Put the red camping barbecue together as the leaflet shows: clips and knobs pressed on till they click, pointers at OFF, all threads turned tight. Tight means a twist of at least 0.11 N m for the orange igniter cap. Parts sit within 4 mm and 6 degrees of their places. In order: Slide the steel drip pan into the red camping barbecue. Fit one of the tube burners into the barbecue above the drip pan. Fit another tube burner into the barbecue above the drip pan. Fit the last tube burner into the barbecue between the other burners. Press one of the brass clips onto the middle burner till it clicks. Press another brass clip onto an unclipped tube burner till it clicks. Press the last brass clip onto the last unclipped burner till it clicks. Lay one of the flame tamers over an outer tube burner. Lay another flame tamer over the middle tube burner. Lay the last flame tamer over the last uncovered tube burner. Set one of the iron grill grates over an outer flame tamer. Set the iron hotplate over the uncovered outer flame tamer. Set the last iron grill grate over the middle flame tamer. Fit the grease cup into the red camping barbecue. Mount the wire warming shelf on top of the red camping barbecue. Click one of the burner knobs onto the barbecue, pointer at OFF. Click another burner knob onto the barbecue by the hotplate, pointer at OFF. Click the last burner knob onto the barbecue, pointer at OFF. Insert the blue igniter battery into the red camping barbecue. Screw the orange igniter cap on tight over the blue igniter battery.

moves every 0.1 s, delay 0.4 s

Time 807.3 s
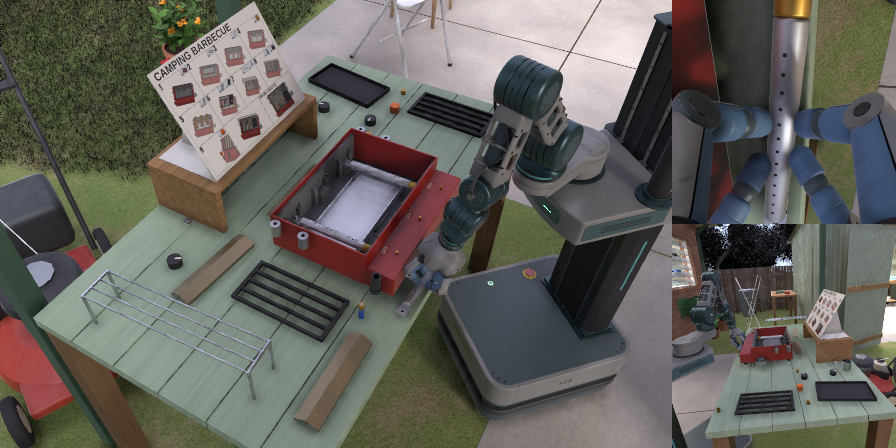C545 R552786486479597512523517404023t500476654i522500655m500518652r473500652e588655494

R486446495496516499500i473497483m502483490r512497494
R482447495494523500500i473497483m502484490r512497494
R478449498493530501500i472497483m502484491r512496495
R475450503493534502500i472496483m502484491r512496495
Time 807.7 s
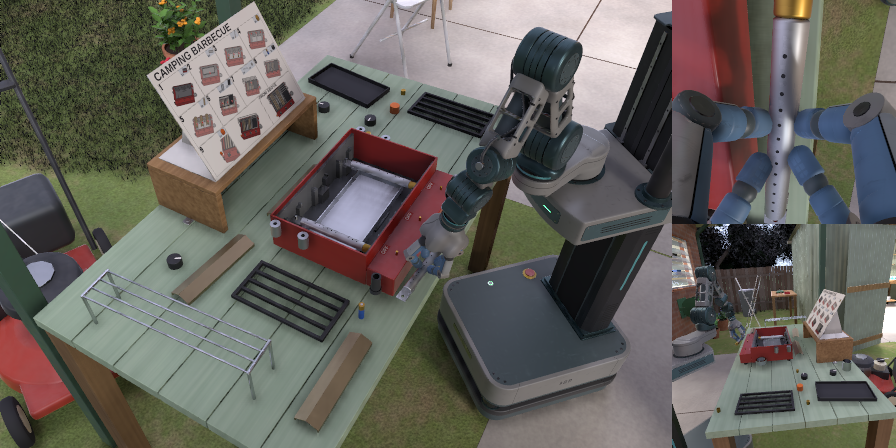C545 R551766485481598511521515403023t500476654i522500655m500518652r473500652e600646507

R474454511493537502500i472496483m502484491r512496495
R473459521492540502500i472496483m502484491r512496495
R475466533492542502500t500518491i472496483m502484492r512496495
R479475543492544502500i472496483m502485492r512496495
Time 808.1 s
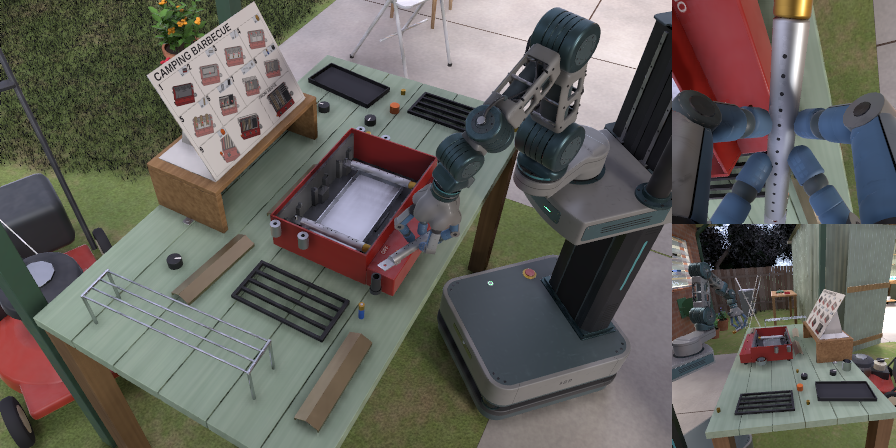C545 R543744484484598508484506401023t500476654i522500655m500518652r473500652e605644513

R485484549492544503500t500518490i472496482m502485491r512495495
R491491553493544503500i472496482m503485491r512495495
R496497554493545503500i472496482m503485491r512495495
R499501554493545502500i472495482m503485492r512495495
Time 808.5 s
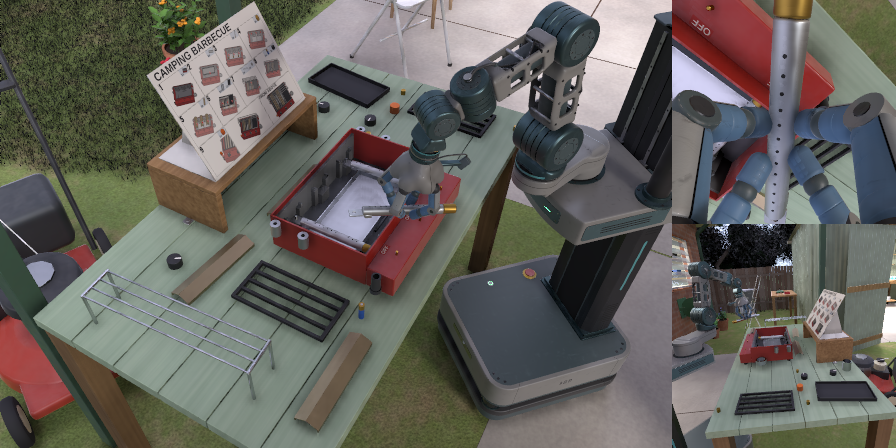C545 R532728494486599506432494427023t500476654i522500655m500518652r473500652e605643518

R502504554493544502500i472495482m503485492r511495495
R505506554493544502500i471495482m503486492r511495495
R507508553492545502500i471495482m503486492r511495495
R508509552492545502500i471495482m503486492r511495495
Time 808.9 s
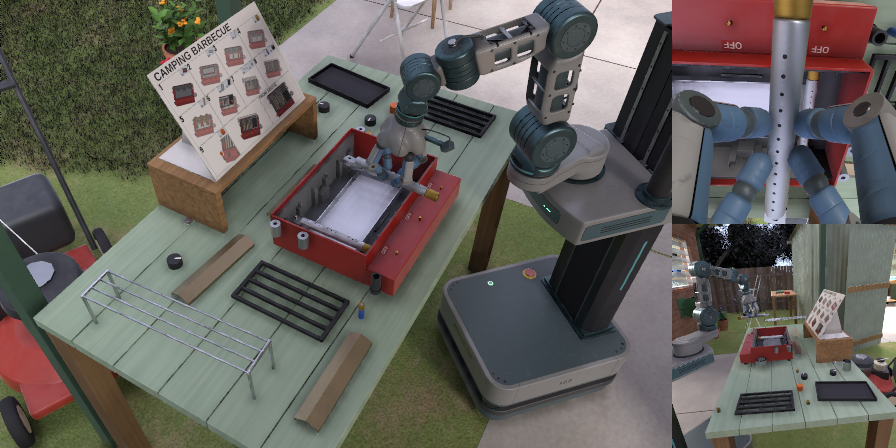C545 R528725519485599504401486495023t500476654i522500654m500518652r473500652e607643525

R509510551493544502500i471495482m503486492r511494495
R512511550493544501500i471495481m503486492r511494495
R513513550492545501500i471495481m503487492r511494495
R514514550492545501500i471495481m503487492r511494495
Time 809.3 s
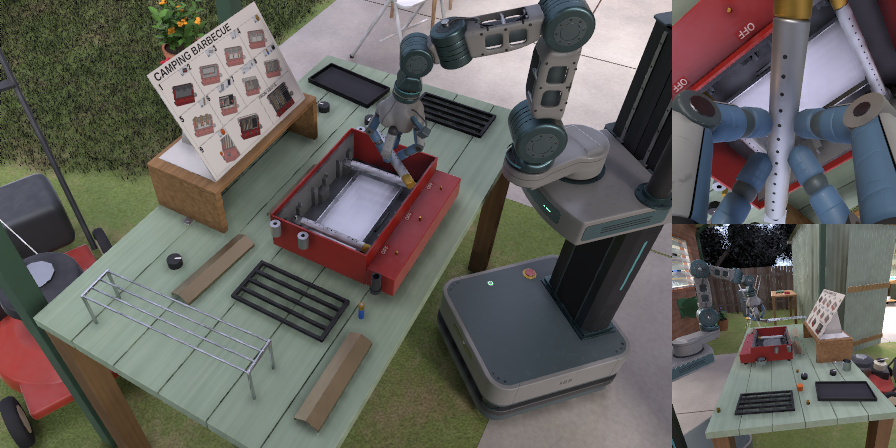C545 R530729542485599503420486558023t500476654i522500654m500518653r473500652e608642530

R516516549493545501500i471495481m503487493r511494495
R517516548493544501500i471494481m503487493r511494495
R519518547492544501500i471494481m504487493r511494495
R521520547492545500500i471494481m504488493r510494495
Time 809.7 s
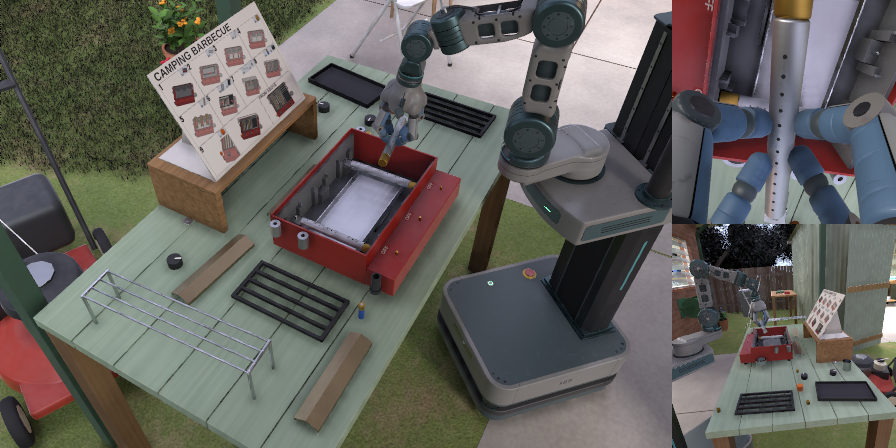C545 R535733561485599501465494593023t500476654i522500654m500518652r473500652e606642535

R522521545492545500500i471494481m504488493r510493495
R524523543493544501500i471494481m504488494r510493495
R527525541492543502500i470494481m504488494r510493496
R529528538492543502500i470494481m504488494r510493496
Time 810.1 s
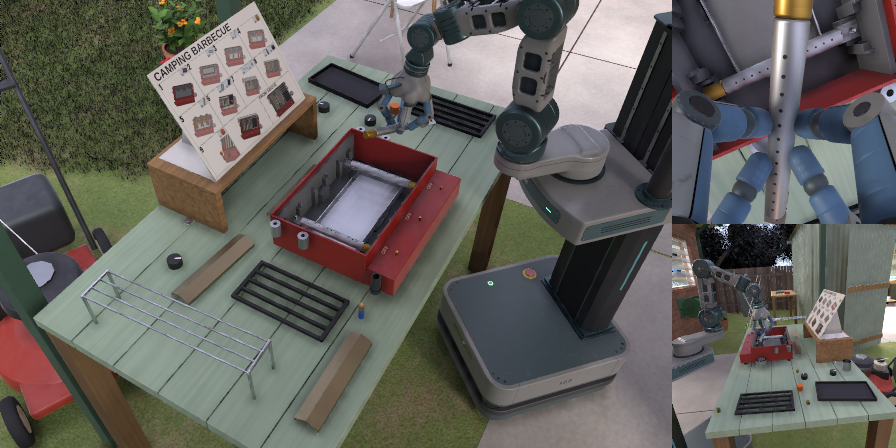C545 R542741581484599500530505595023t500476654i522500654m500518652r473500652e601643544

R531531531492543501500i470494481m504488494r510493496
R533535523491542500500i470494481m504489494r510493496
R533539513491541501500i470494481m504489494r510493496
R531542501491540501500i470493480m504489494r510493496
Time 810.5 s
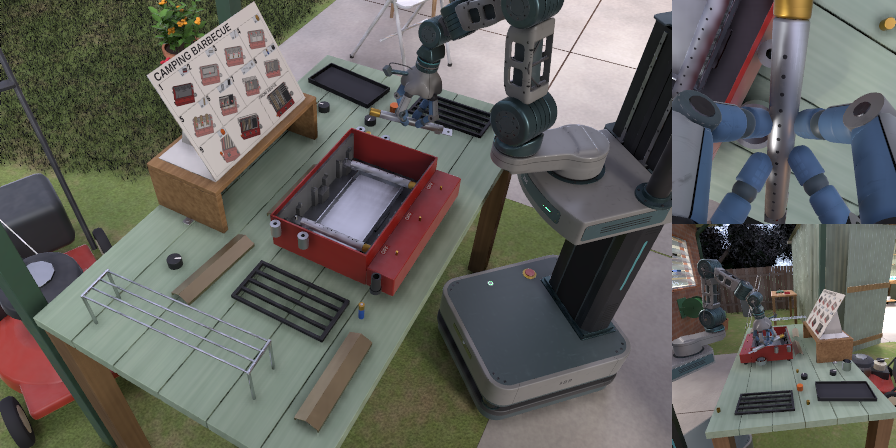C545 R552751600482598498581516556023t500476654i522500654m500518653r473500652e598644557

R526543490491537501500i470493480m504489494r509492496e503515526
R520542483491534500500t501518490i470493480m504489495r509492496e502520521
R513537484493526500500t501518490i470493480m504489495r509492496e501522520
R506529492496515500500t501518490i470493480m505490495r509492496e500518517
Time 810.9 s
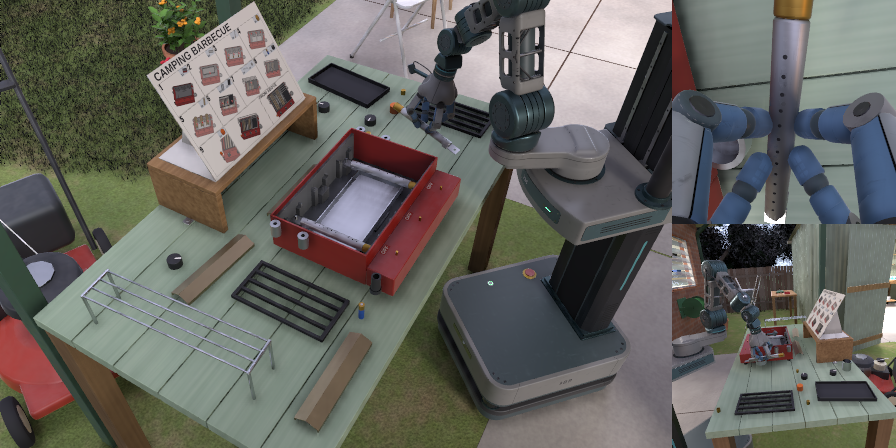C545 R566768608480598496598520496023t500476654i522500654m500518653r473500652e598648573

R502518498499506500500i470493480m505490494r509492496e498513514
R500507500i470493480m505490494r509492496e499505504
R500501499t501518490i473493482m505490495r509492496e499501501
R500501499500500499500t501517491i473493483m505491496r509492496
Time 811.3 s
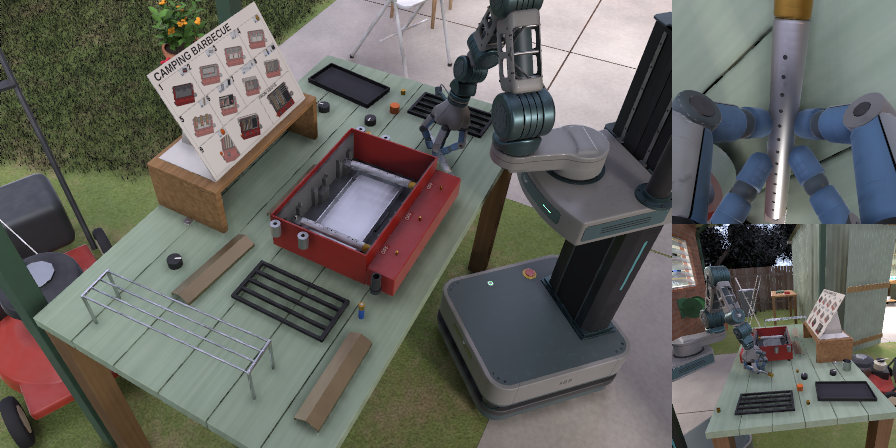C545 R573786603477597494585517450023t500476654i522500654m500518653r473500652e598656582

Ri473493483m505491496r509492496
Rt501516492i473493483m505491496r509492497
R500502499t500508496i486497492m502495498r504497498
Rt500500499i500500499m500500499r499500500
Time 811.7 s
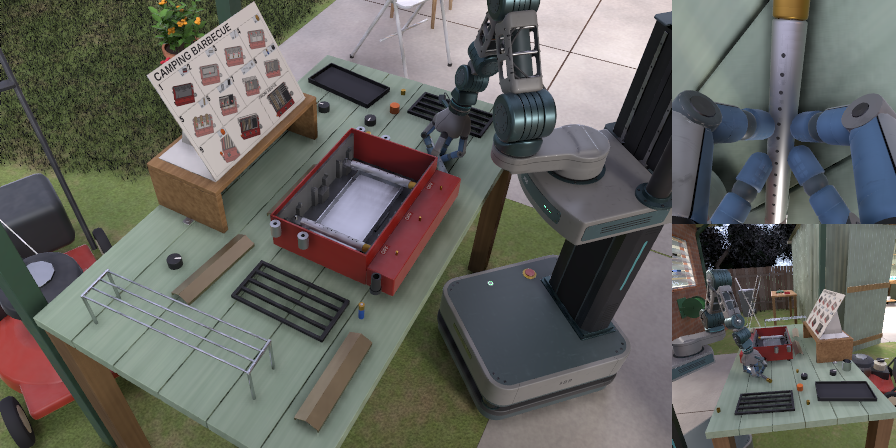C545 R573788603476597494584518449021t500477653i520500653m500518652r473500652e598657583

Rt500498500i502500500m500502500r498500500
hold
R499496500
R499487500
R499474501500500498500t500497500i503500500m500504500r496500500
R499464503501502495500t500494502i509500502m500510502r496500502
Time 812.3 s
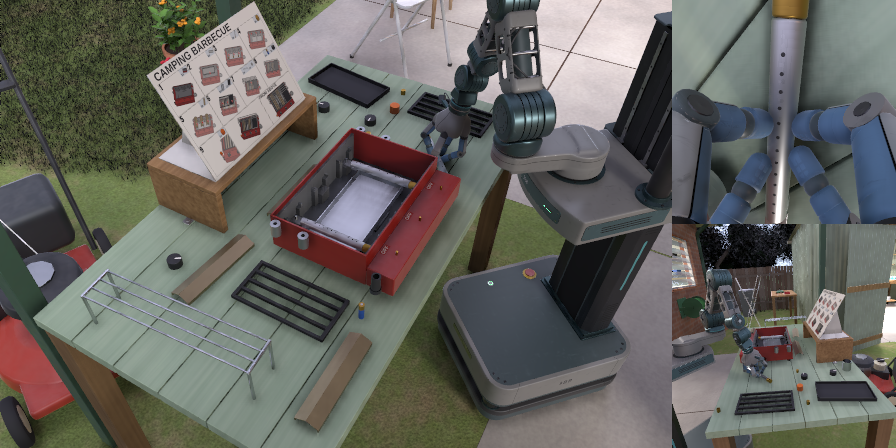C545 R573788602477597494584517449024t500475653i522500653m500519652r473500651e598657583

R497459508502503491500t500492503i511500503m500513504r496500504
R495458514502504487500t500492503i511500503m500512504r495500504
R494462516502504486500t500494503i508500502m500509503r496500504
R493469515502504489500t500496502m500506502r496500503
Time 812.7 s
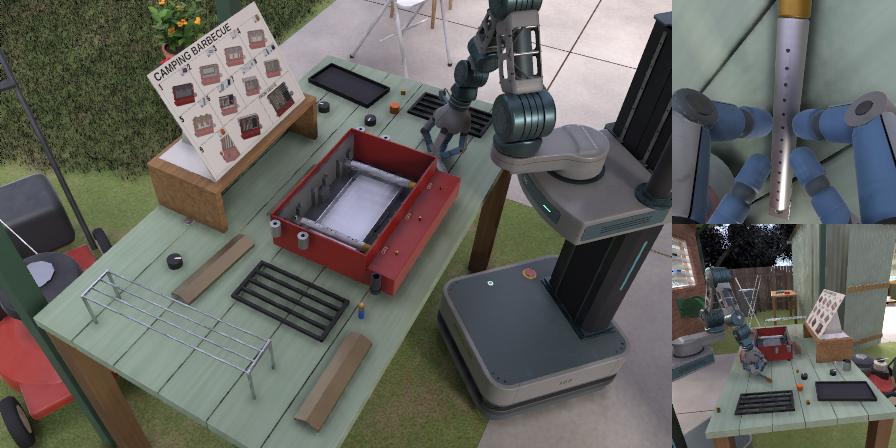C545 R573780603479598495584515448028t500474653i523500653m500521652r470500652e598651574

R495482511501503493500t500497501i503500501m500504501
R498500506500501496500
R500509502
hold
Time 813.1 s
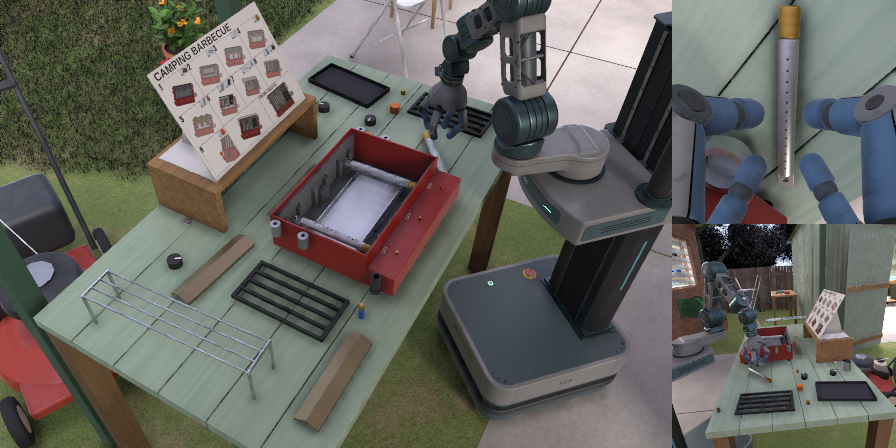C545 R571764608495600499583503444050t500465657i535500656m500534657r465500656e596647562

R500502500
hold
R500500500
R500505500
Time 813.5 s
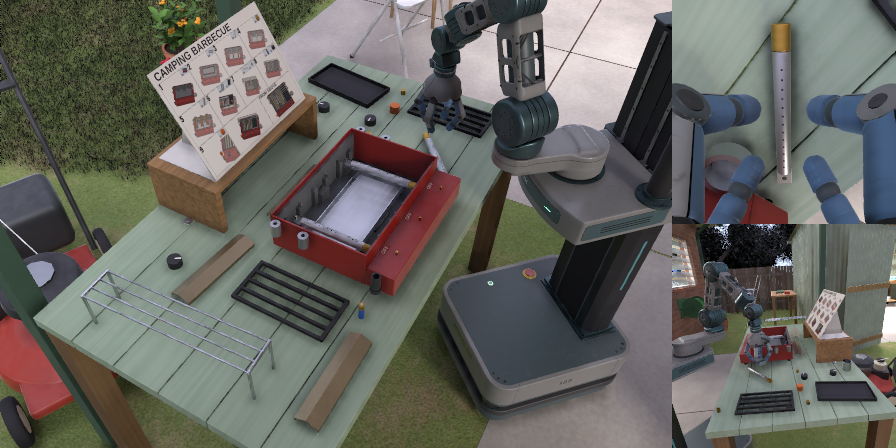C545 R571763611500600500582499442055t500463657i537500657m500537657r463500658e594648564

R500516500
R499528500500499500500
R499537500
R499538500501499501500
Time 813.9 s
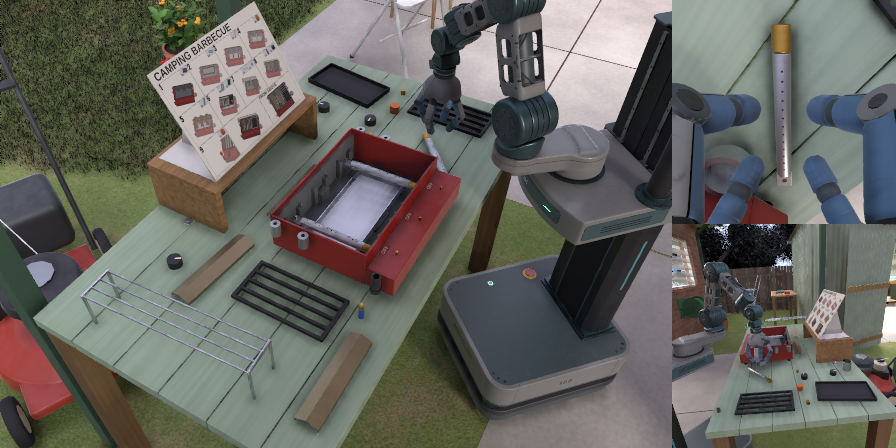C545 R571763611500600500582500442055t500463657i537500657m500537657r463500658e594648565

R500533500
R500527500
R500523500
R500516500
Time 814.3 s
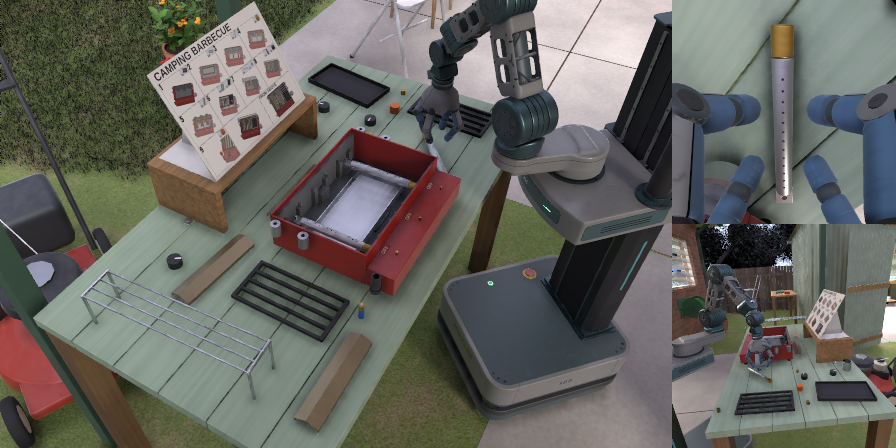C545 R570778611500600500582500443055t500462657i537500657m500537657r463500658e589654574

R500507500
hold
Rt500504500i496500500m500496500r505500500
hold
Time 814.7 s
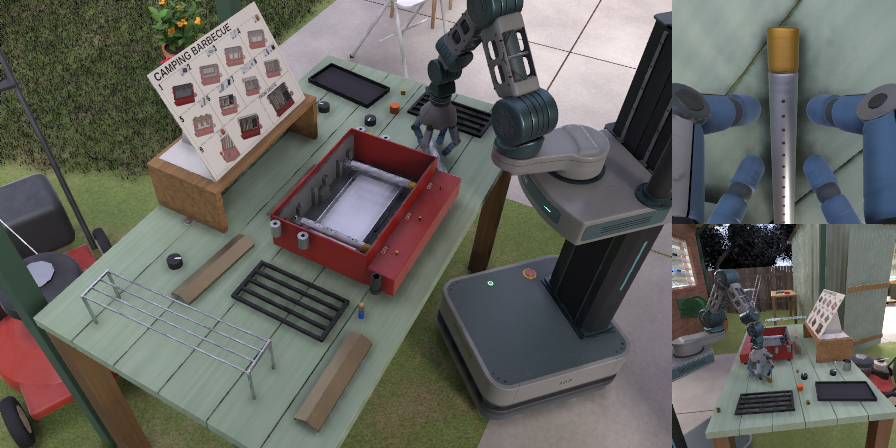C545 R570787611500600500582500443055t500462657i537500657m500537657r463500658e586659580

Rt500504500i496500500m500496500r506500500
Rt500504500i496500500m500496500r506500500
Rt500504500i496500500m500496500r505500500
Rt500504500i496500500m500496500r506500500
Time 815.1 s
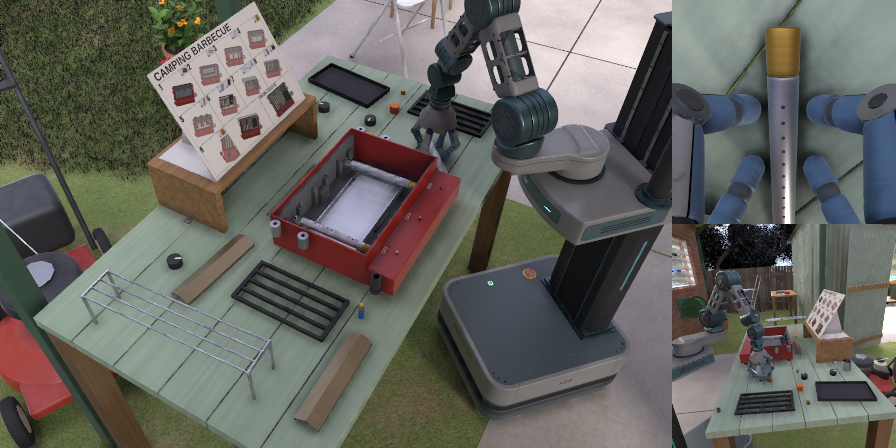C545 R570788611500600500582500443052t500464657i536500657m500536657r464500658e586659580

Rt500504500i496500500m500496500r506500500
Rt500504500i496500500m500496500r506500499
Rt500504500i496500500m500496500r500500499
Rt500504500i501500500m500501500
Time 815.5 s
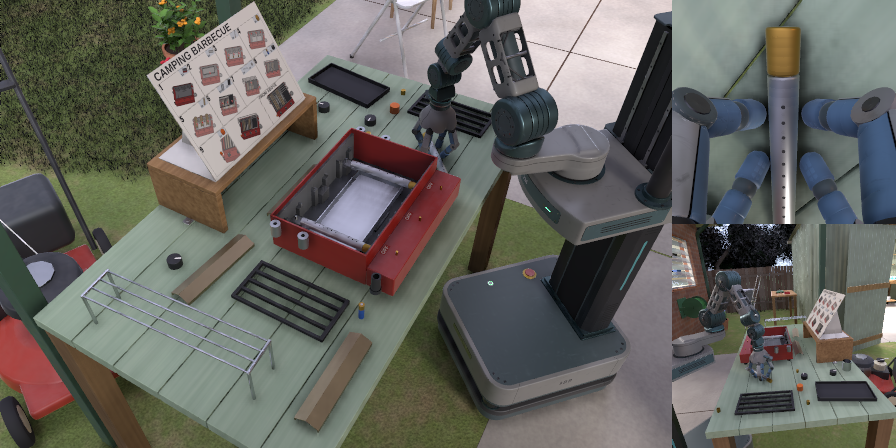C545 R570788611500600500582501443043t500469657i531500657m500531657r471500658e586659580

Rt500504499i494500498m500493498r509500497
Rt500512494i480500490m500479490r524500489
Rt500520489i467500481m500466481r535500481
Rt500522488i465500479m500465479r535500479
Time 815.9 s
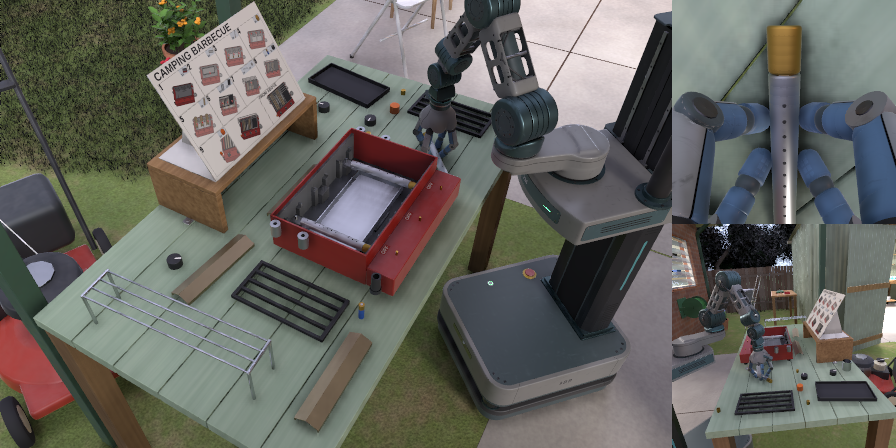C545 R570788611500600500582501443035t500474658i528500657m500528658r472500657e586659580

Rt500520489
Rm500466479
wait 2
R500487500500498500500
R499474500500494500500
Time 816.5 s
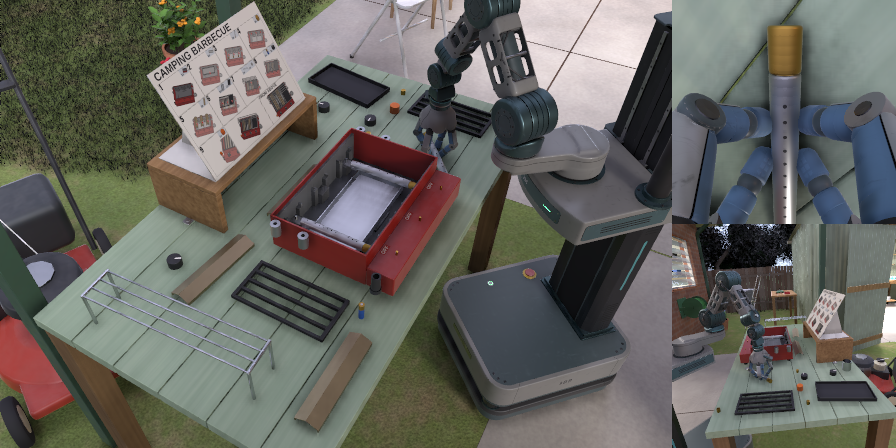C545 R570788611500600500582500443029t500477656i525500656m500525657r477500656e586659580

R494461496500480500500
R488454491500465499500
R483454485500457499500
R481458480500455500500
R480462476500455500500
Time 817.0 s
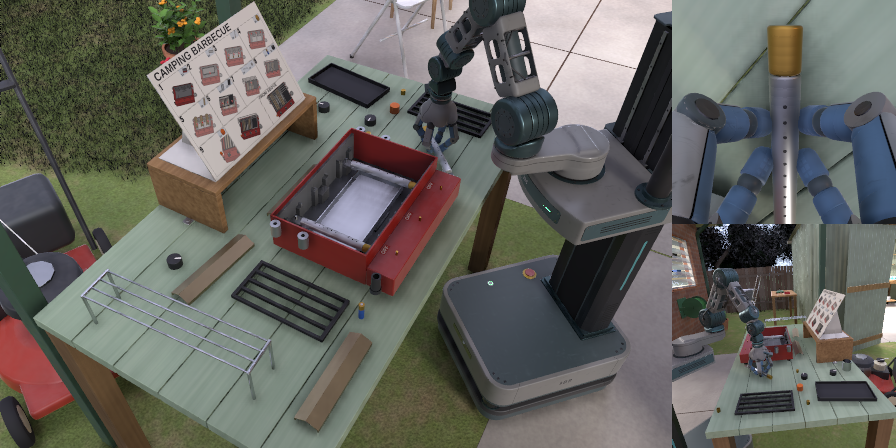C545 R569776610499600501592501461029t500477656i525500656m500525657r477500656e589654574

R480465474499455499500
R480469472499455499500
R479473472500455500500
R479475470500455500500
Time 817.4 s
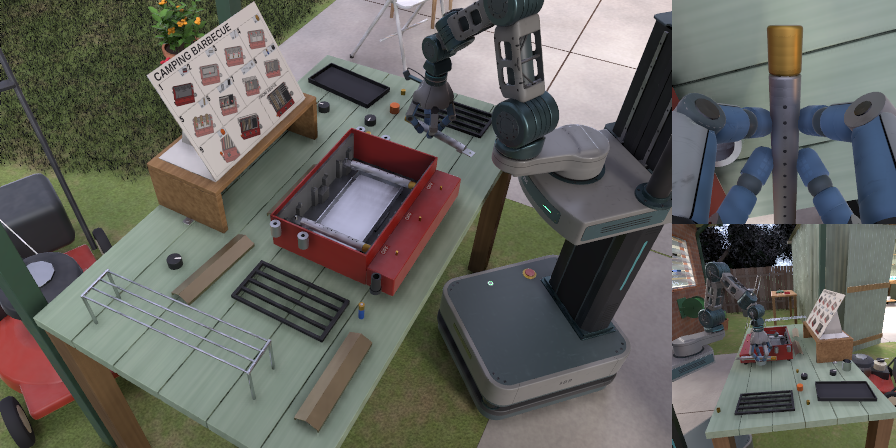C545 R562760602499600501598500518029t500477656i525500656m500525657r477500656e593646558

R480477470499455499500
R480479469499455499500
R479480469500455500500
R479482467500455500500
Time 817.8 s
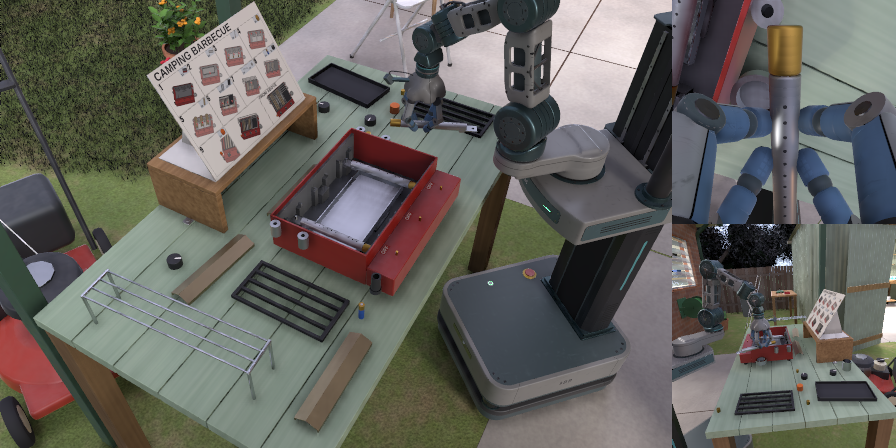C545 R553748590499600501566499575029t500477656i525500656m500525657r477500656e597644546

R479484467500455500500
R478487467500456499500
R477489466500456499500
R477492464499455499500
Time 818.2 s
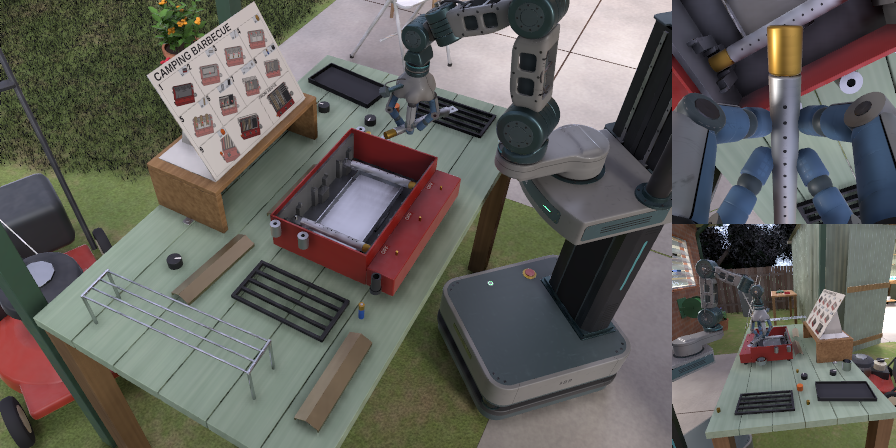C545 R545739576500600501505499600029t500477656i525500656m500525657r477500656e600643540

R477494464499455500500t500519490i467501480m500465478r534501479
R476499464499455500500i467501480r534501479e487503493
R475504464500455500500i467501480r534501479
R474513464500455500500i467501480r534501479
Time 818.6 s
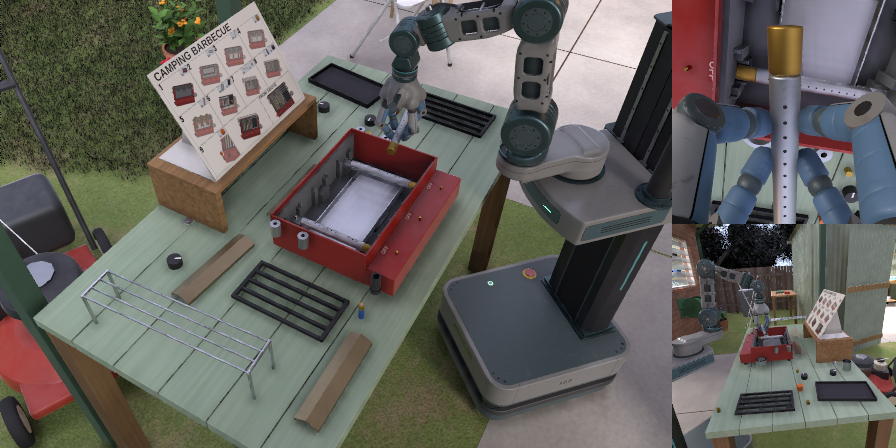C545 R536735561500600501442499582029t500477656i525500656m500525657r477500656e599643537

R475521468500456500500i467502480r534502479
R480532476500458500500i466502480r534502479
R485538484500462501500i466502480r534502479
R493534492499476501500i467502480r534502479
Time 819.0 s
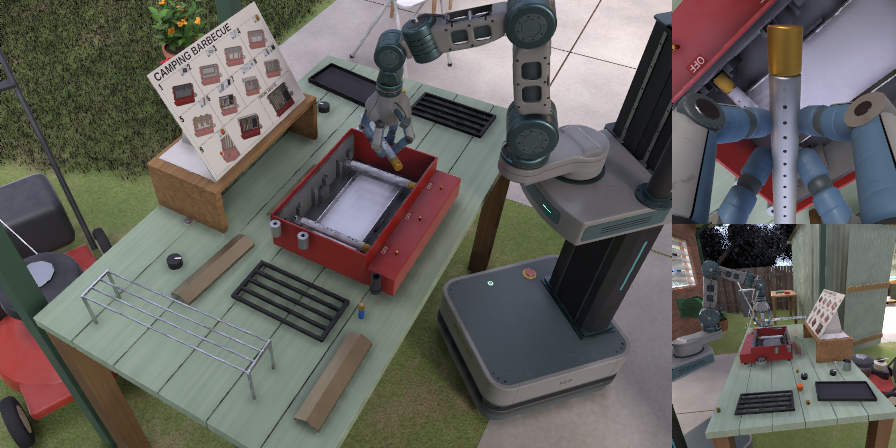C545 R525737545500600501404500528029t500477656i525500656m500525657r477500656e591645535

R498524498499490500500i467502480r534502479
R501512501i467502480r534502479
R501504501500500501500i467502480r534502479
Ri467502480r534502479
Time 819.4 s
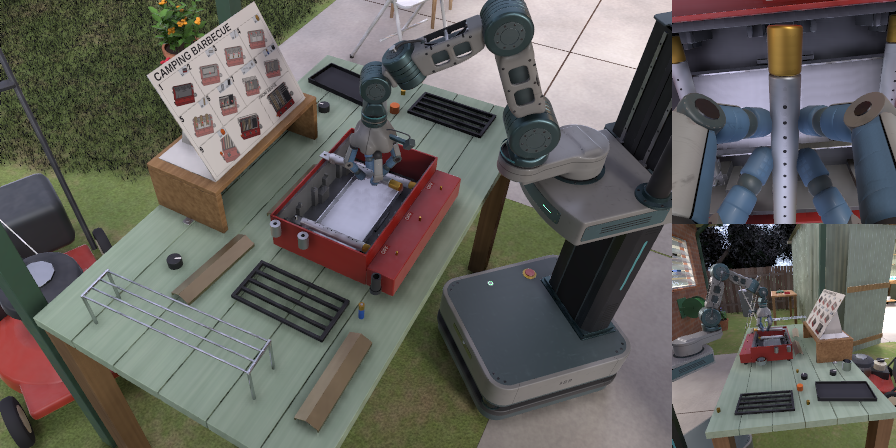C545 R519752537500600500403500475029t500477656i525500656m500525657r477500656e581648534

Ri467502480r534502479
Ri467502480r534502479
Ri467502480r534502480
R500505501i467502480r534502480
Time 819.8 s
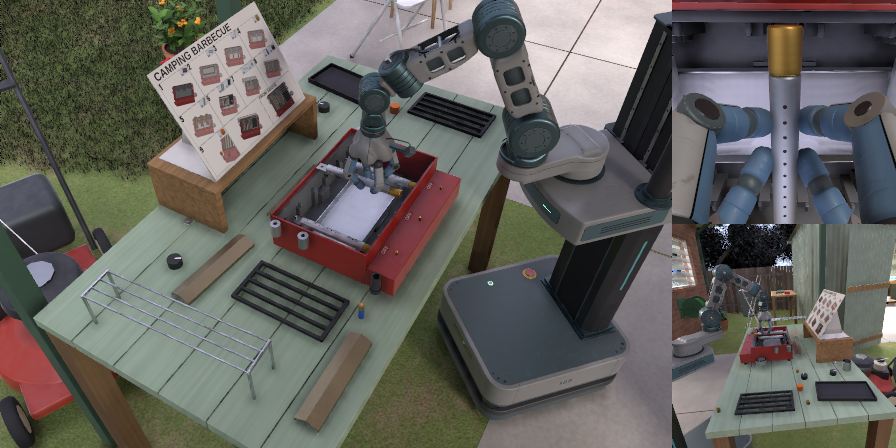C545 R519754537500600500403500474029t500477656i525500656m500525657r477500656e579649534

R499515501i467502480r534502480
R499524501501500500500i467502480r534502480
R499529501i467502480r534502479
R500527500i467502480r534502479
R500521500i467502480r534502479
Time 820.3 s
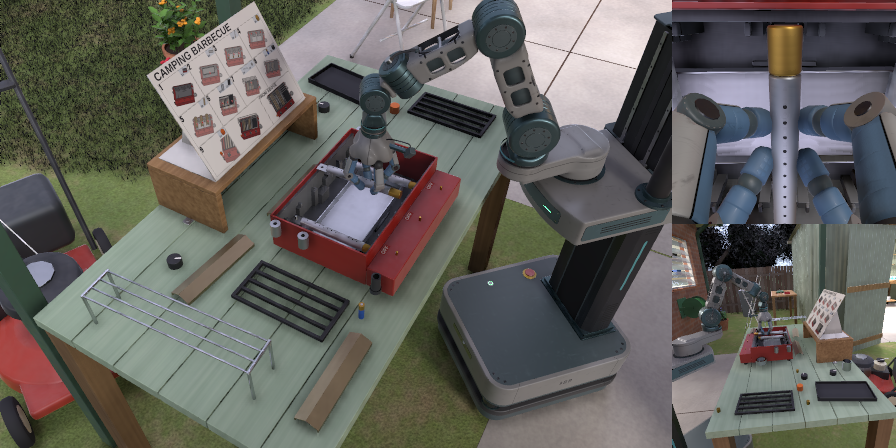C545 R519757538500600500403500475029t500477656i525500656m500525657r477500657e577650535

R500516500i467502480r534502479
R500514500i467502480r534502479
R500513500i467502480r534502479
R501512500t500518490i467503480m500465477r534503479
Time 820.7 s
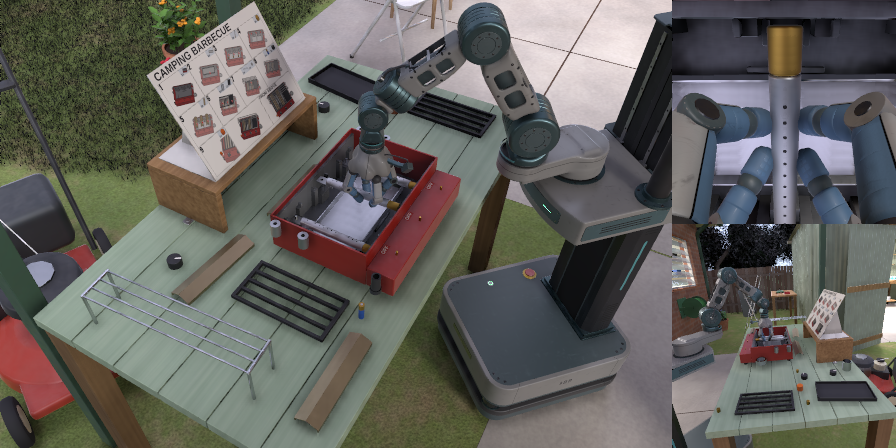C545 R519768538500600501403500475029t500477656i525500656m500525657r477500657e571654535

R500509500i466503480m500465478r533503480
R500504500t500518491i467503480r533503480
Ri467503480r533503480
R500500500i467503480r533503479
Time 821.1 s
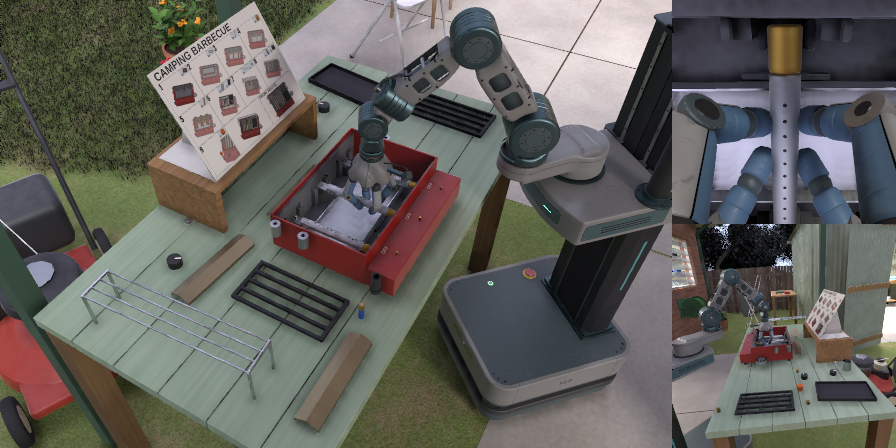C545 R519774538500600501403500474029t500477655i525500656m500525656r477500657e568656535

Ri467503480r533503479
Rt500509496i482502492m500481491r518502492
Rt500500499i500500501m500499500r500500501
Rt500498500i502500500m500502500r498500500
Rt500496500i504500500m500504500r496500500
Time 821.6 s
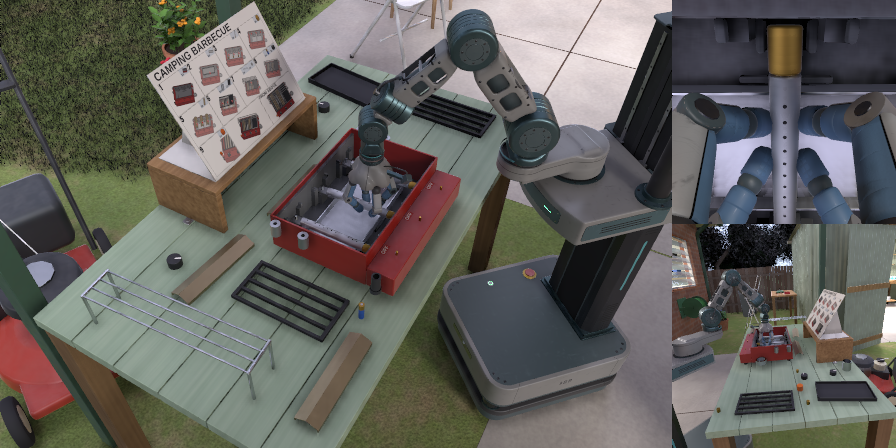C545 R519775538500600501403500474032t500475656i526500657m500527657r476500658e567657535

R500501500t500493500i507500499m500506499r491500499
Rt500491501i508500500m500507500r490500499
Rt500492502m500506501r492500500
Rt500497502i502500501m500503501r497500501
R500493500
R500482500
R500469500
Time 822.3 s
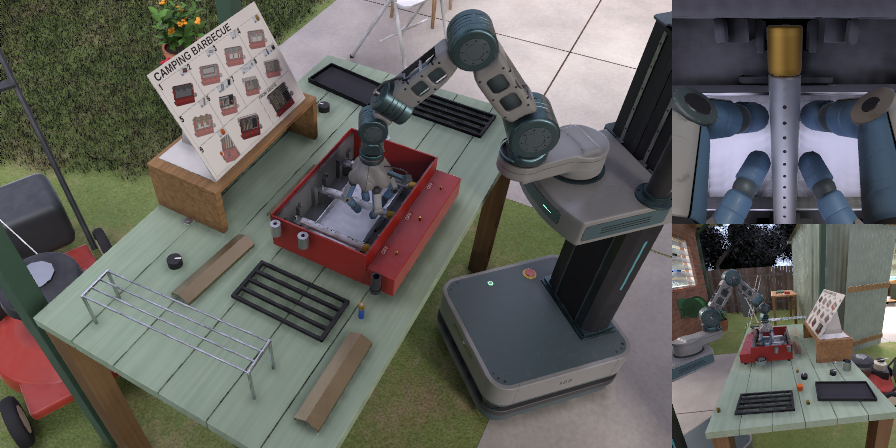C545 R519776538500600501403500474048t500466656i534500657m500534657r466500657e567657535

R500459500
R500458500
R500465500
R500477500
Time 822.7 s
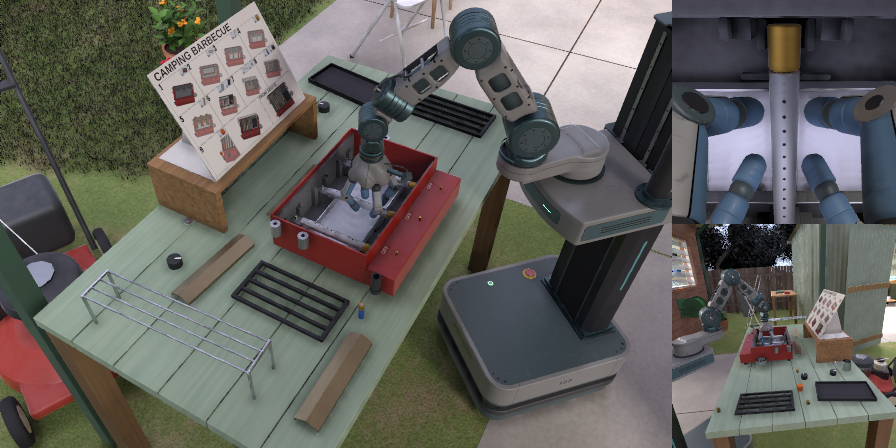C545 R519770538500600501403500474050t500466658i534500657m500535658r465500658e571654535

R500490500
hold
hold
Rt500499500i501500500r499500500
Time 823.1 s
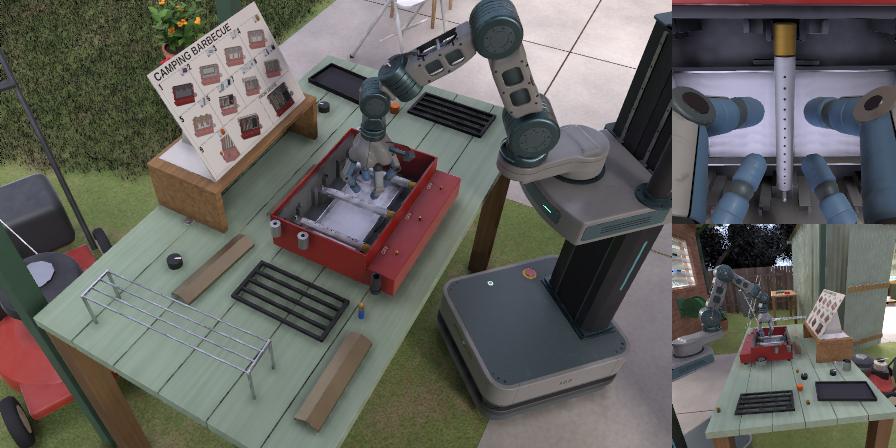C545 R519754538499600501403500474050t500466658i534500657m500535658r465500658e579649535

Rt500491503i514500504m500508503r487500503
Rt500472505i537500505m500527505r459500504
Rt500456503i568500494m500547503r428500491
Rt500455498i574500481m500550498r425500479
Rt500466495i557500476m500537495
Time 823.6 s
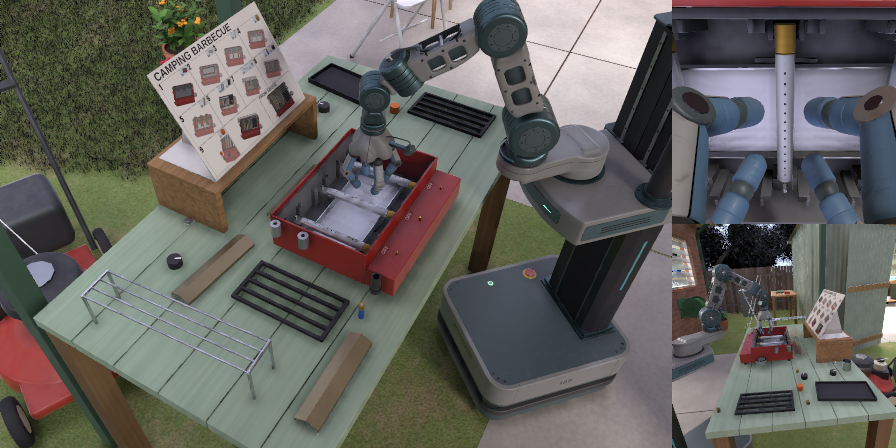C545 R519753538500600501403500474050t500465658i535500657m500535658r465500658e580649535

Rt500482495r476500486
Ri512500491r488500491
Ri505500495
R500499502t500505500m500495499
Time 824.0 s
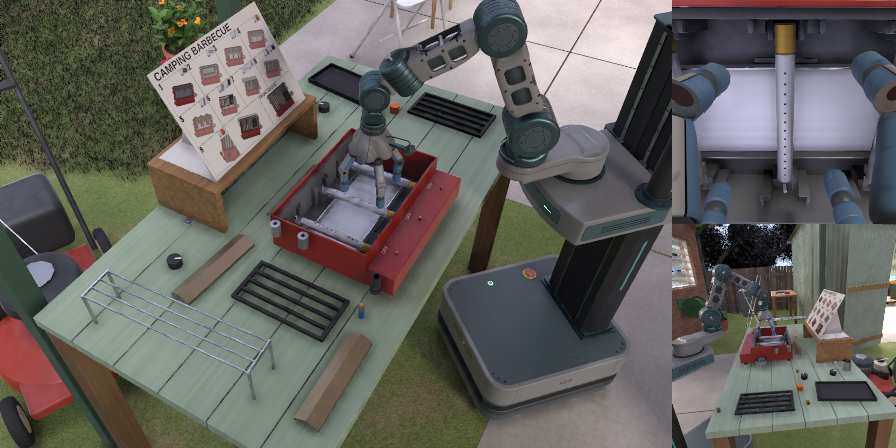C545 R519753538500600501403500474143t500419661i603500653m500581662r394500651e580649535

R501496512t500512500m500489499
R502492524t500512500
R505490538500499500500t500511500m500489500
R506490547500498500500t500511500m500488500
